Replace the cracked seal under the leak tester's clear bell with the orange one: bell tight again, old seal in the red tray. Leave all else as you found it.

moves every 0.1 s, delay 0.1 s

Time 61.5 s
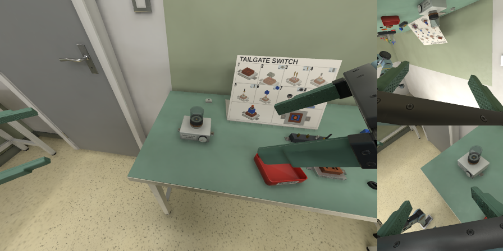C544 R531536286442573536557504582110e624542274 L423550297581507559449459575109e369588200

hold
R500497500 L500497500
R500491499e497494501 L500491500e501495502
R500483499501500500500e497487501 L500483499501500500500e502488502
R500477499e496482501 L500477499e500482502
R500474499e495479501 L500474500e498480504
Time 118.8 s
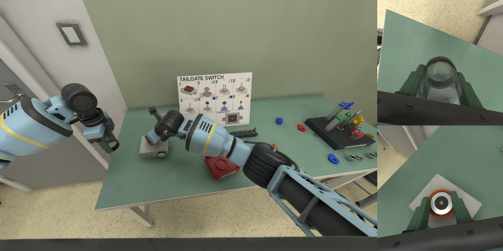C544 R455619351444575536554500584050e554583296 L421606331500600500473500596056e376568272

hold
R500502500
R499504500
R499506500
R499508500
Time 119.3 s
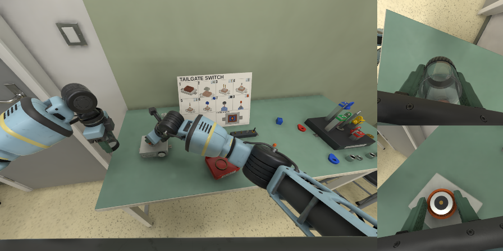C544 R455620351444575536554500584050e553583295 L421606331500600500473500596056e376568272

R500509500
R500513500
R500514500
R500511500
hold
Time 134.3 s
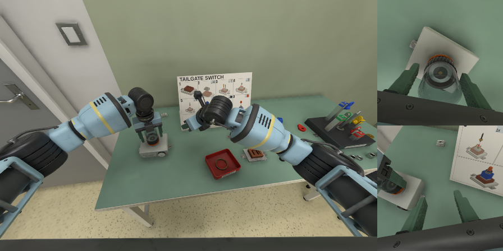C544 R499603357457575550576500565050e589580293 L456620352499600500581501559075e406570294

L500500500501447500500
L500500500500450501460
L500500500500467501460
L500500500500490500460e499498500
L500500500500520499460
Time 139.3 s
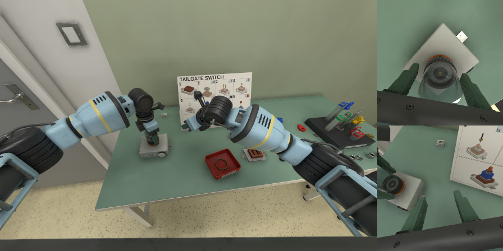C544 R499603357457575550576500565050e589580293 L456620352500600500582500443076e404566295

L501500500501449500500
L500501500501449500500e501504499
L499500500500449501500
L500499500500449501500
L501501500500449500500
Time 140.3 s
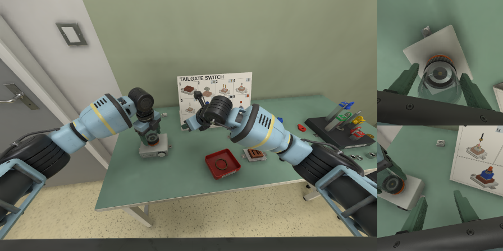C544 R499603357457575550576500565050e589580293 L456620352499600499539501592062e407572294

L500500500500518499460
L500500500500541499490e496493501
L500500500500551499490
L500500500500553499490
L500500500500553499500
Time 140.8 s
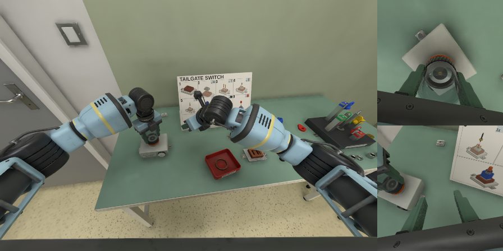C544 R499603357457575550576500565050e589580293 L456620352499600500582501558056e406569295

L500500500500552499500e497493500
L500500500500552498500
L500500500499552498500
L500500500499553498500
L500500500499552498500e497494501
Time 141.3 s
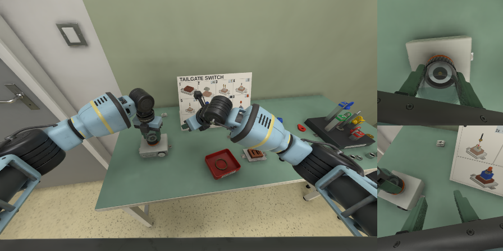C544 R499603357457575550576500565050e589580293 L456620352499600501593502463056e405567295

L500500500499552498500
L500500500498552499500
L500500500498552499500
L500500500498552499500e499494501
L500500500498552499500
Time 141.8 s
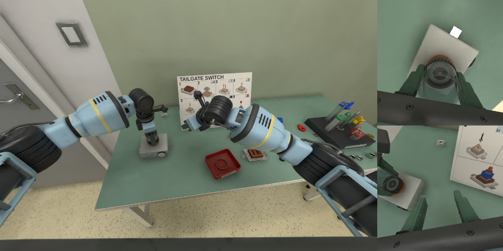C544 R499603357457575550576500565050e589580293 L456620352500600502521502402056e404564295

L499500500498552500500
L499500500498553500500
L499500500498550500500
L500500500498532500490e502495502
L501501499499513500490
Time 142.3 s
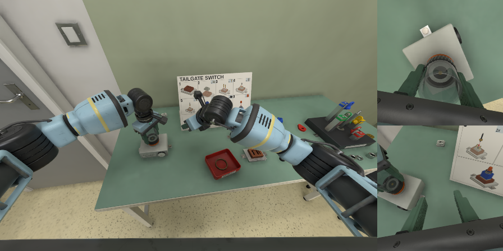C544 R499603357457575550576500565050e589580293 L456620352501600500436501423057e404562296

L500500499500503501490
hold
hold
hold
hold
L500500499499523500500
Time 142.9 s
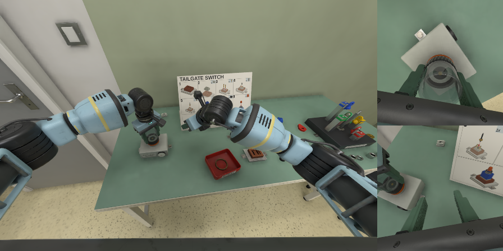C544 R499603357457575550576500565050e589580293 L456620352500600500432500427056e404562296

L500500499499545500500
L501500498499555500490
L500500499499552500490e500495500
L499500499500533500490
L499500500500513500500
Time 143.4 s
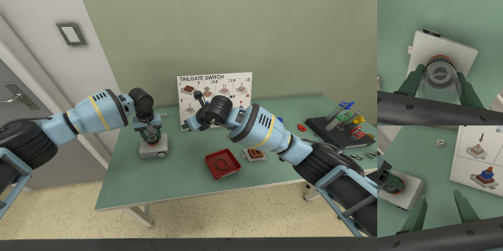C544 R499603357457575550576500565050e589579293 L456620352500600500400500492057e404560296

hold
hold
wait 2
L499500500500493500520
L499500500500483500500
L499500500500468501500
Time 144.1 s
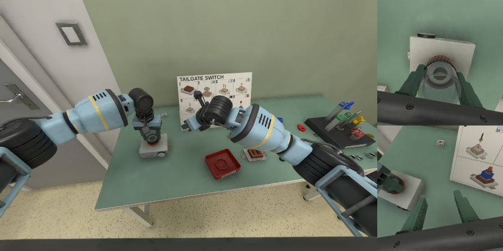C544 R499603357457575550576500565050e589580293 L456620352500600500400500490063e403561296

L501501500500456501500
L501500500500451500500e501501500
L500500500500450500500
L500500500500450501500
L500501500500450501500
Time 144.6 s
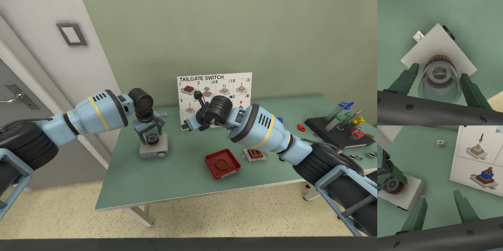C544 R499603357457575550576500565050e589580293 L456621352501600500441500419076e404563296

L500499501501450501500e500502500
L500499500500450500500
L500500500500450500500
L500500500500450501500
L500500500500450501500e501502500
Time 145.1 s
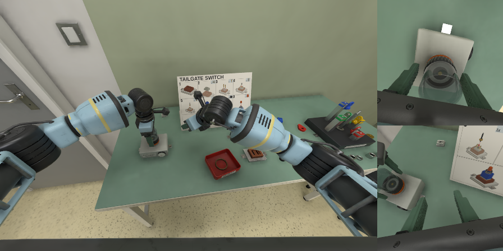C544 R499603357457575550576500565050e589580293 L456620352500600500531500405076e404565295

L500501500500453500460
L500500500500469500460
L500500499500490500460
L500499500500518500460
L500499500500541500490
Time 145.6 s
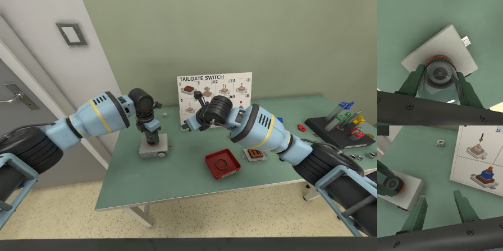C544 R499603357457575550576500565050e589580293 L456621352500600500569500428057e404566295

L500500500500553500490
L500500500500551499490e498493501
L500500500499533499490
L500500500500513499490
L500500500500503500490
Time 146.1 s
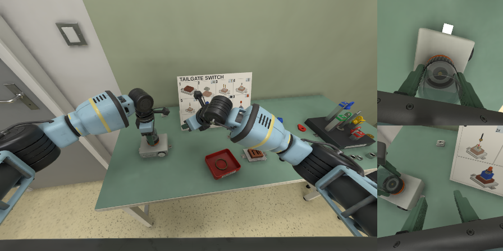C544 R499603357457575550576500565050e589580293 L456621352500600500510500401057e404564295

L500500500500501500490
hold
hold
hold
L500500500500516500500
L500500500500532500500
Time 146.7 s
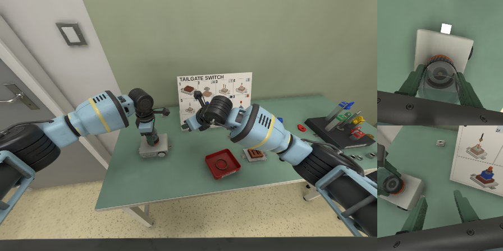C544 R499603357457575550576500565050e589580293 L456621352500600501495501400057e404563295

L500500500500538500500
L500500500499539500500
L500500500499539499500
L500500500499536499500e500495501
L500500499499524500500
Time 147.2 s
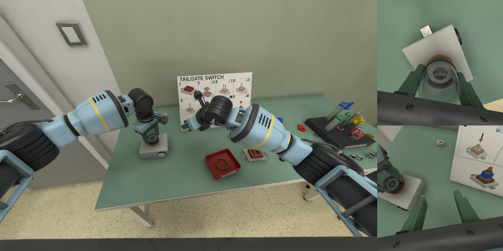C544 R499603357457575550576500565050e589580293 L456621352501600500439501421057e404562296

hold
hold
hold
L500500500499523500500
L500500499499545500500
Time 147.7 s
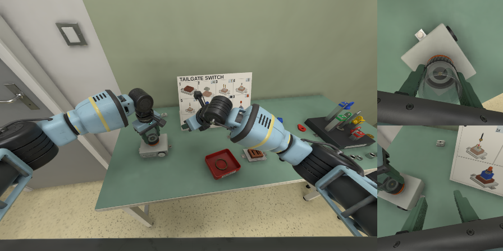C544 R499603357457575550576500565050e589580293 L456621352500600500419500442057e404562296

L499500500500554500490
L499500500500552500490
L499500500499534500490
Le500496501
hold
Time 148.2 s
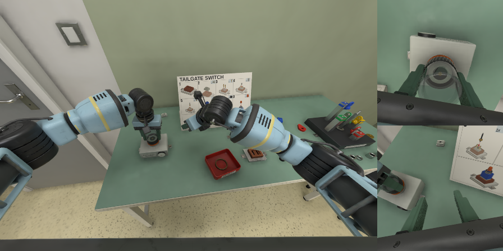C544 R499603357457575550576500565050e589580293 L456620352500600500400500497056e404560296

hold
hold
hold
L499500500500493500520
L499500500500483500500
L500500500500468501500
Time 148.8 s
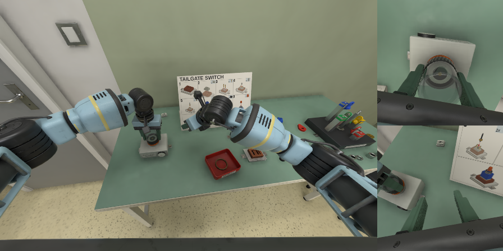C544 R499603357457575550576500565050e589580293 L456620352501600500401501485076e404561296

L501500500500457501500
L501500500500452501500e500501499
L500500500501450501500
L500499500501450500500
L500500500500450500500
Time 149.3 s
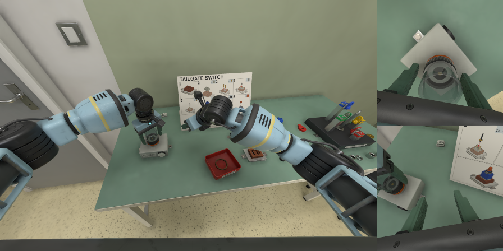C544 R499603357457575550576500565050e589580293 L456620352500600500449501414076e404562296

L500500500500449501500e501502500
L501501500500450501500
L500500500500450500500
L500500500500450500500
L500500500500450501500e500502499
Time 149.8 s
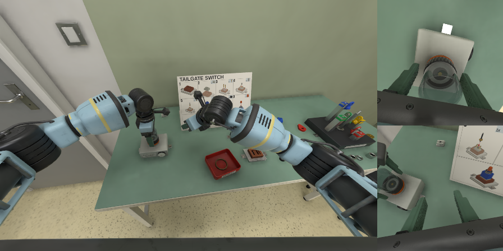C544 R499603357457575550576500565050e589580293 L456620352500600500532500405076e404565295

L500500500500453501460
L500499500500469500460
L500500500500491500460
L500500500500519500460
L500500500500541500490
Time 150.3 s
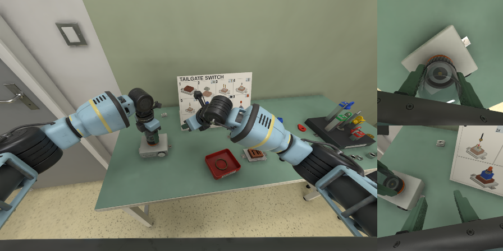C544 R499603357457575550576500565050e589580293 L456620352500600500574500433056e404565295

L500500500500552499490
L500500500500551499490e498494501
L499500500499532499490
L500500500499513500490
L500500500500504500490
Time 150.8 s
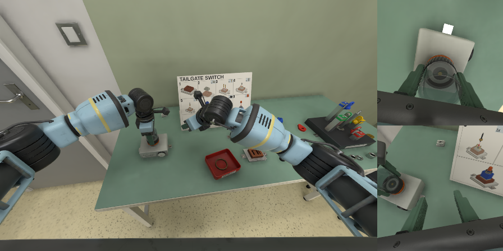C544 R499603357457575550576500565050e589580293 L456620352500600500511500401057e404563296

L500500500500502500490
hold
L500500500500501500500
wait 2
L500500500500520500500
L500500500500540499500
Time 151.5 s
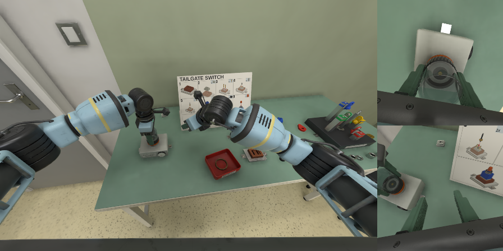C544 R499603357457575550576500565050e589580293 L456620352500600500499500400056e404563296

L500500500500548499500
L500501500499549500490e500495501
L500501499499549500490
L501501499499546499490
L500500500499529500500
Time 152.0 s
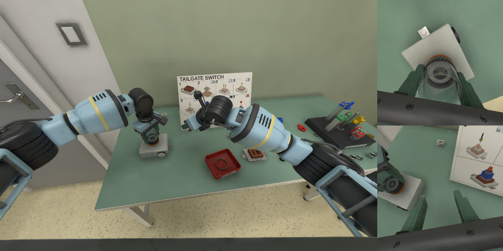C544 R499603357457575550576500565050e589580293 L456620352501600500424501435057e403562296

hold
L500500499500504500500
hold
hold
hold
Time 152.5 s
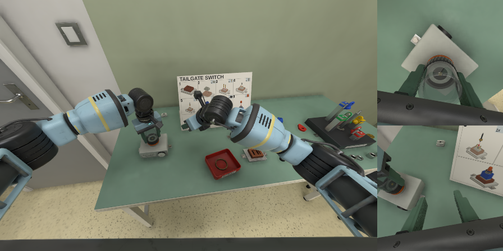C544 R499603357457575550576500565050e589579293 L456620352500600500419500442056e404562296

L500500500500524500500
L500500500500546500500e500495501
L499500500499554499500
L499500500499551500500
L499500500500535500500
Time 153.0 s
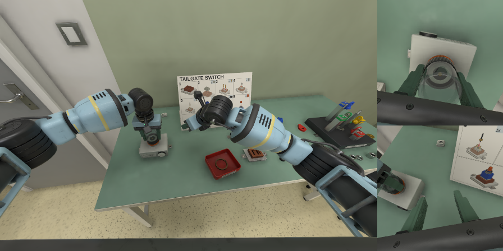C544 R499603357457575550576500565050e589579293 L456620352500600499400500508057e404560296

L499500499500516500520
hold
L500500500
L500500500500501500500
L500499500
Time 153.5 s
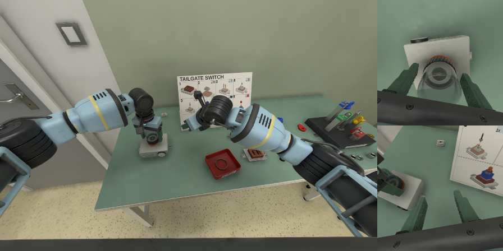C544 R499603357457575550576500565050e589579293 L456620352500600499402500522077e404560296

L500496500
L500490500500500500507
L500481500
L499474500500500500511e497484501
L495470498
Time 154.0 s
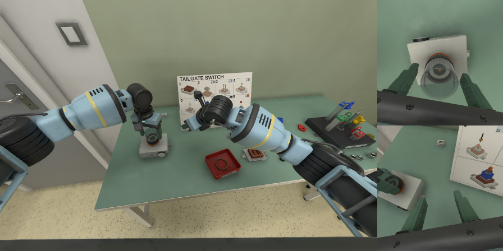C544 R499603357457575550576500565050e589580293 L456611352500600500402500522082e403556296

L490469494500500500512
L481473489
L474478485
L471483483
L472487483
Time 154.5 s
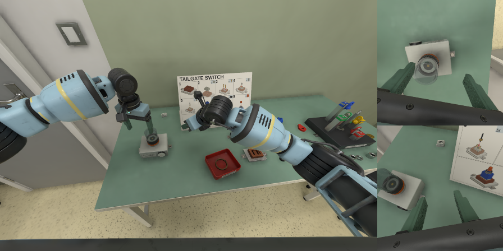C544 R499603357457575550576500565050e589580293 L444598344500600500402500522089e392550291

L479492487
L488495492
L495498497
hold
hold
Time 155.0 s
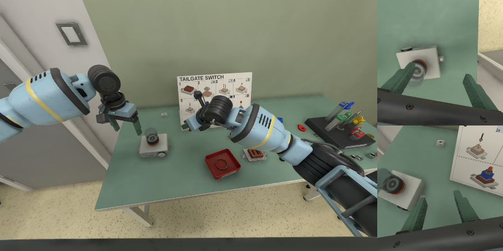C544 R499603357457575550576500565050e589580293 L439597341500600500402500522089e386549287

hold
hold
hold
hold
hold
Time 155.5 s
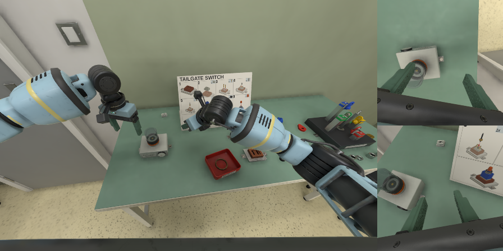C544 R499603357457575550576500565050e589580293 L439597341500600500402500522089e386549287

hold
hold
hold
hold
hold
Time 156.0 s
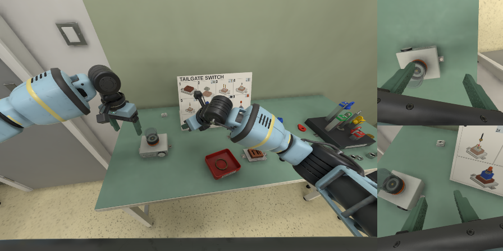C544 R499603357457575550576500565050e589580293 L439597341500600500402500522089e386549287

done
